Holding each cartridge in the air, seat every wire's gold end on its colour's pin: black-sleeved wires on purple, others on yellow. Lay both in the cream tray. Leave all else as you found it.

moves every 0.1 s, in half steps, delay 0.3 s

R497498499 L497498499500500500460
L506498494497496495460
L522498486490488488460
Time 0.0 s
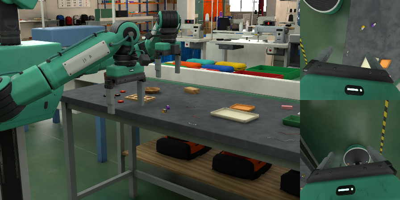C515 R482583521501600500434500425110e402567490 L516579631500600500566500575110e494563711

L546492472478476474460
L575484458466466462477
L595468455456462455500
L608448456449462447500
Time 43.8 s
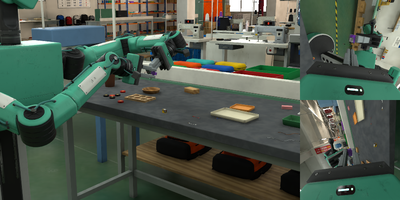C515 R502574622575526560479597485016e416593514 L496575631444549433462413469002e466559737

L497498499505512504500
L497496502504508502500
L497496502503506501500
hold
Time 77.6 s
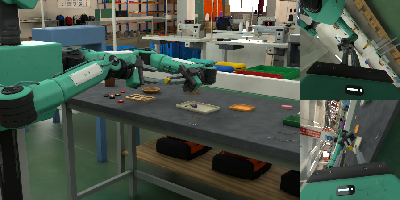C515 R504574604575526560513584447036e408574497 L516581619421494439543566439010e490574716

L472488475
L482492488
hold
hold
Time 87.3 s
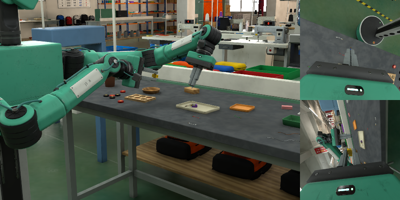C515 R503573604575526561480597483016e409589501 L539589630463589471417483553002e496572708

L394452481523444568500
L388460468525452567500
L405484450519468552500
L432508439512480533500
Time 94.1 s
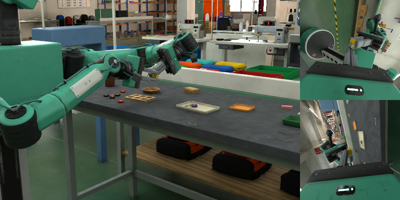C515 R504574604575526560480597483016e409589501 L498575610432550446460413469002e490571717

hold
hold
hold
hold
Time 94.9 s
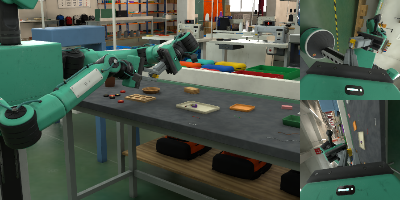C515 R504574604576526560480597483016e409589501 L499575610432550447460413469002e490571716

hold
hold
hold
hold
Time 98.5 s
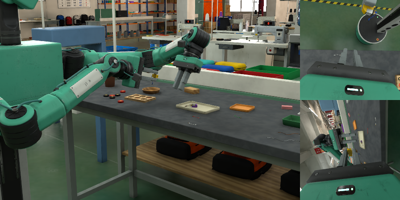C515 R503574604575526561480597483016e409589501 L525590617461587469435498576020e498574705

L524544489500578464500
L524550489504580466500
L522556490508580468500
L518560491510572475500
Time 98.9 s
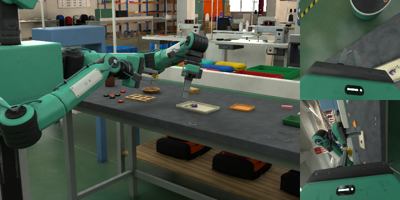C515 R503573604575526561480597483016e409589501 L532600614479596484499516599020e501576700

L510558493510558482500
L502548496507534488500
L497532499502512496500
L497516499
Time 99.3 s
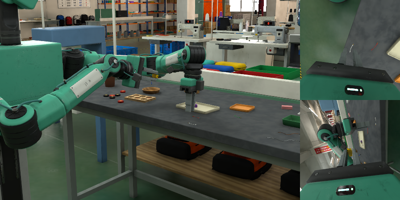C515 R503573604575526561480597483016e409589501 L537613612495600496557505582020e503580696

L498502501
hold
hold
L497498499
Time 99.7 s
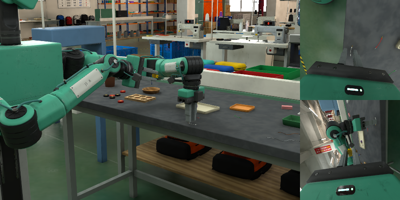C515 R503573604575526561480597483016e409589501 L538621612500600500570500572020e502582696

hold
L498506501499508498500
L498512504499516498500
L498512504500516500500
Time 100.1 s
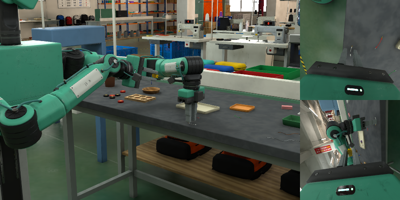C515 R503573604575526561480597483016e409589501 L538621612500600500569500572020e502582696

L497510502502512499500
L498508501
L498504501500502500480
hold
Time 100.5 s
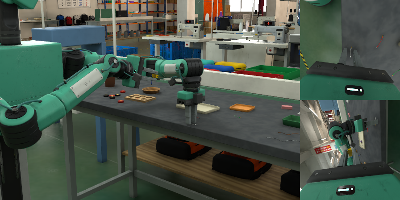C515 R503573604575526561480597483016e409589501 L538623612500600499575500566020e502582697

hold
L496502498
hold
hold
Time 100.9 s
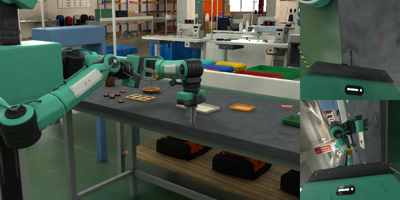C515 R503573604575526561480597483016e409589501 L538624613500600500577500563002e502582697

hold
hold
L497482499
L496460501498494501500
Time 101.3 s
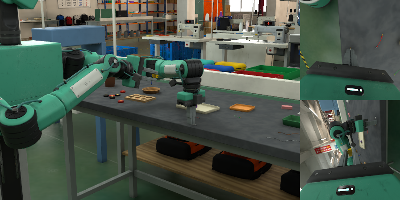C515 R503574604575526561480597483016e409589501 L538624613500600500577500563002e502582697

L489436502494466509500
L483422506489438519500
L479424511489422527500
L474434515492416529500
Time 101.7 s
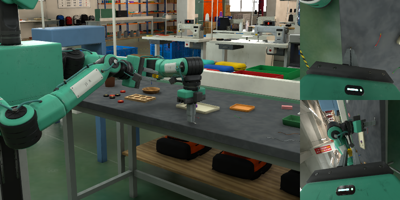C515 R503574604575526561480597483016e409589501 L538620612500600500576500565002e502581696

L470444512497416533500
L468448514500418536500
L467452515502418539500
L468456516506418542500
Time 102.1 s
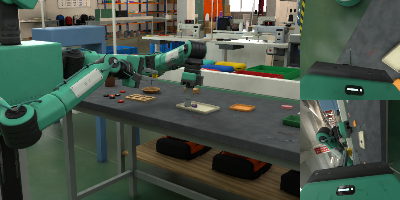C515 R503573604575526561480597483016e409589501 L534606614487599490537514592002e501578700

L467458515511422546500
L467458515513424549500
L465458516517426551500
L465460516521428553500
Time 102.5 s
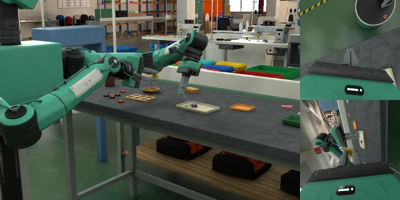C515 R503573604575526561480597483016e409589501 L528596618471593476470515594002e498575706

L465460516523432557500
L462458515525434557500
L458458513529438560500
L452458510532442563500
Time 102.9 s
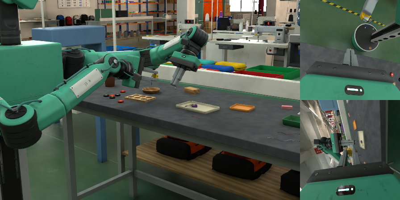C515 R503573604575526561480597483016e409589501 L520586621453580463420479556002e494573712

L444458503534446564500
L440462492534450564500
L443484471528462551500
L451506453521476536500
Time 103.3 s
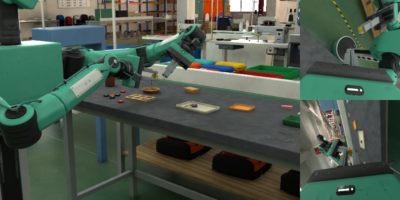C515 R503573604575526561480597483016e409589501 L511577624440565453424435506002e488570719

L463514455510488520500
L479514468
L490508485
hold
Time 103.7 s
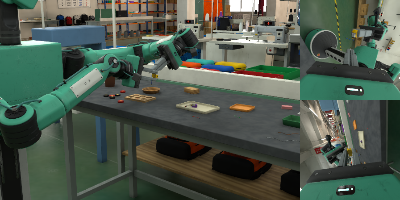C515 R503573604575526561480597483016e409589501 L499573618433551446458414471002e485569722

hold
hold
hold
hold
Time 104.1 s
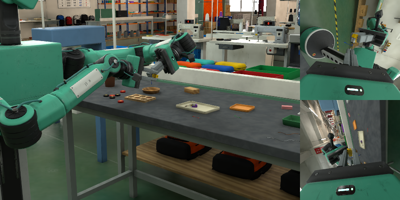C515 R503573604575526561480597483016e409589501 L497576614432550446461413470002e486570721

hold
hold
hold
hold
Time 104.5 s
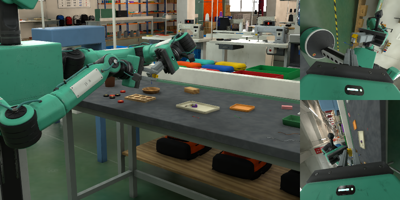C515 R503573604575526561480597483016e409589501 L497576614432550446460413470002e486570721

hold
hold
hold
hold
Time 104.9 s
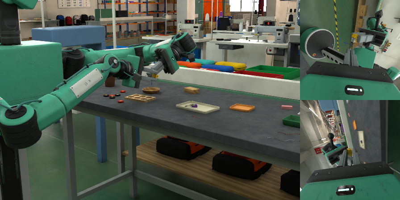C515 R503573604575526561480597483016e409589501 L497576614433550446460413470002e486570721

hold
hold
hold
hold
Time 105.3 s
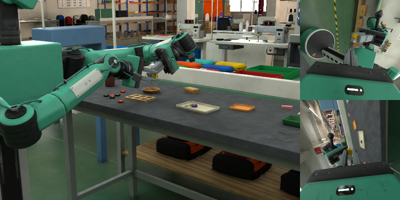C515 R503573604575526561480597483016e409589501 L497576614433550446460413470002e486570721

hold
hold
hold
hold
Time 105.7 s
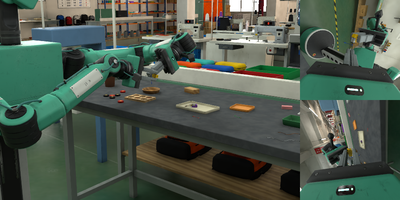C515 R503573604575526561480597483016e409589501 L497576614433550446460413470002e486570721

hold
hold
hold
hold
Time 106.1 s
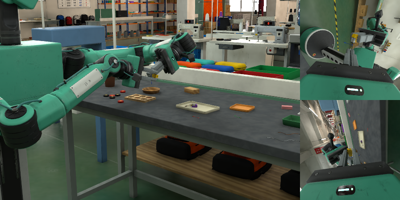C515 R503573604575526561480597483016e409589501 L497576614433550446460413470002e486570721

hold
hold
hold
hold
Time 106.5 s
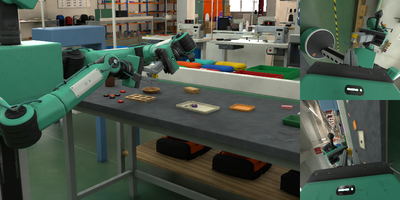C515 R503573604575526561480597483016e409589501 L497576614433550446460413470002e486570721

hold
hold
L499498496
L502498492
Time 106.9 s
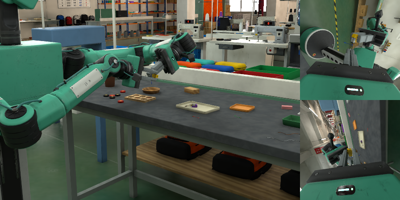C515 R503573604575526561480597483016e409589501 L497576614433550446460413470002e486570721

L503498491
L501498494
L499498496
L501498494
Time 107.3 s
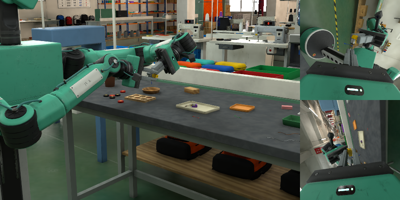C515 R503573604575526561480597483016e409589501 L497576613432550446460413470002e487570720

L503498493
L503498493
L505498492
L503496491
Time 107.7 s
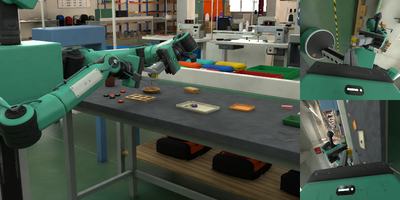C515 R503573604575526560480597483016e409589501 L498576612432550446460413470002e488571719

L503498493
hold
hold
L498498497500498500500
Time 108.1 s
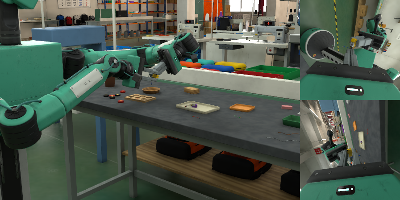C515 R504574604576526560480597483016e409589501 L499576611432550446460413470002e490572717

hold
hold
hold
hold
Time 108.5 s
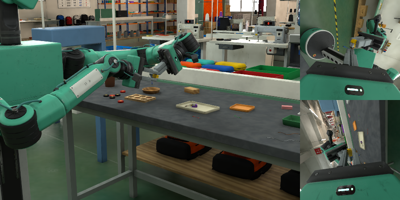C515 R504574603576526560480596483016e409589501 L500576611432550446460413470002e490572717

hold
hold
hold
hold
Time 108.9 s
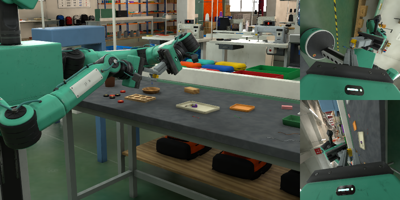C515 R504574603576526560480596483016e408589501 L500576611432550446461413469002e490572717

L496498501
L493498504500500500510
L495498503500500500507
L496498501
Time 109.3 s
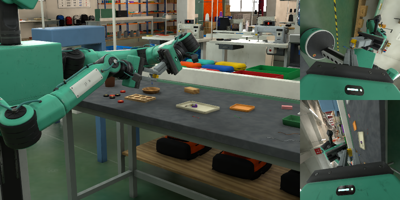C515 R504574603576526560480596483016e408589501 L500576611432550446461413469002e490572717

hold
L498496501
L505488516
L515482531
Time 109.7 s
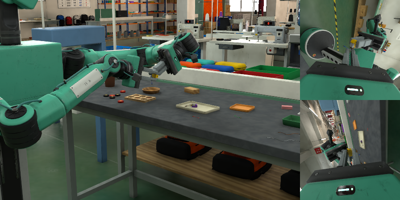C515 R503573604575526561480597483016e409589501 L499576611432550446461413470007e489571717

L542478549503500493500
L568482561508500487513
L592502553516500480500e524500475
L608524537520500475500e538504456
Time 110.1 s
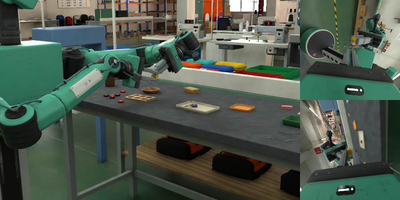C515 R503573604575526561480597483016e409589501 L501574615432550446461413469007e488571719

L612538522523500473500
L611548516527500468500
L613552512529502464500
L611552509528502463500
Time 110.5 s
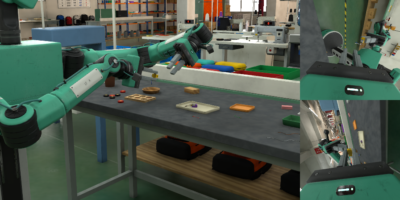C515 R503573604575526560480597483016e409589501 L521574626440564451450423461020e492571714

L610554507528500463500
L611554509530500461500
L614556509530500461500
L610558507528500465500
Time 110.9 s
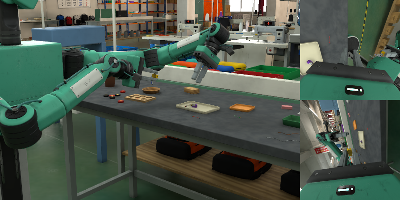C515 R503573604575526561480597483016e409589501 L547586629458584466433446448020e501572700

L605566508526502466500
L595572507524502470500
L571578506518500476500
L543576503512500482500
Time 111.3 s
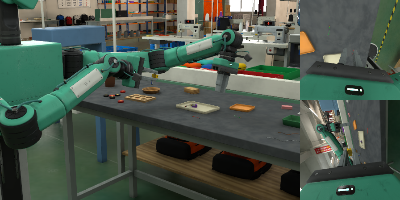C515 R503573604575526560480597483016e409589501 L572598631482597486423477440020e507572687

L518558502507500488500
L504538499
L499516498
hold
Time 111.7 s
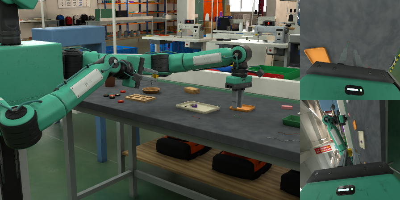C515 R503574604575526561480597483016e409589501 L588615633497600499421497439020e509575679

hold
hold
hold
hold
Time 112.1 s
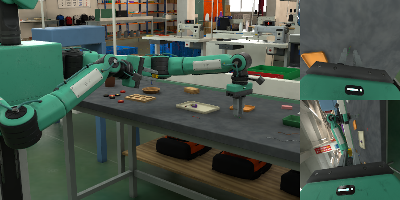C515 R503573604575526561480597483016e409589501 L589621633500600500421500439020e509577680

hold
hold
hold
L496498501
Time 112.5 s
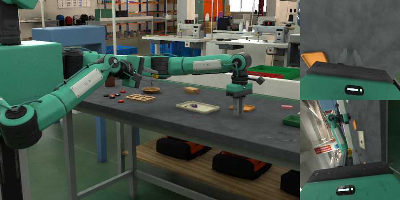C515 R503573604575526561480597483016e409589501 L589621633500600500421500439020e509577680

L497506502500498500500
L498512504500496500500
L498514504500494500500
L497510502
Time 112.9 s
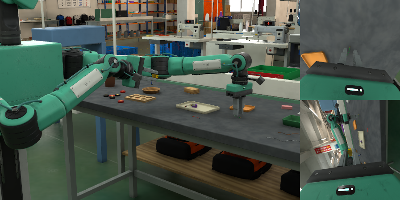C515 R503573604575526561480597483016e409589501 L589621633500600500421500439020e509577680

L496506501
L497504499500500500480
hold
hold
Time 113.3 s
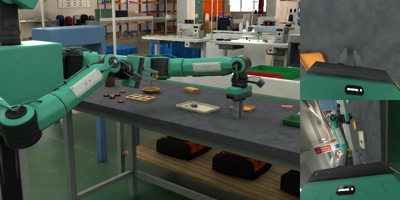C515 R503573604575526561480597483016e409589501 L589624634500600500423500436020e509578680

L496502498
hold
hold
hold
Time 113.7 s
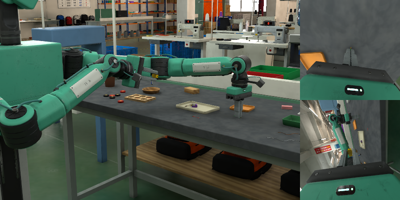C515 R503573604575526561480597483016e409589501 L589624634500600500423500436002e509578680

hold
hold
hold
L496484498
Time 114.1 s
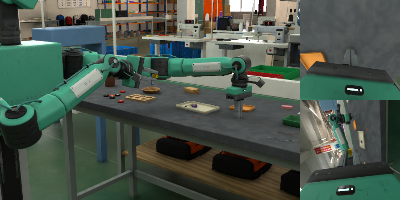C515 R503573604575526561480597483016e409589501 L589624634500600500423500436002e509578680

L493460497
L480428499497500502500
L460406497494500506500
L433404496491500508500
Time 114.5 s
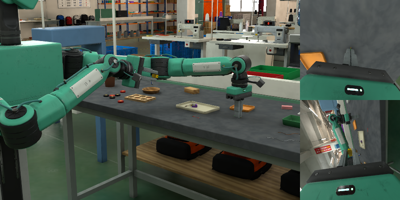C515 R503574604575526561480597483016e409589501 L589623634500600500423500436002e509578680

L412416493490500511500
L399424492490500514500
L395432490488502515500
L391436490489502517500
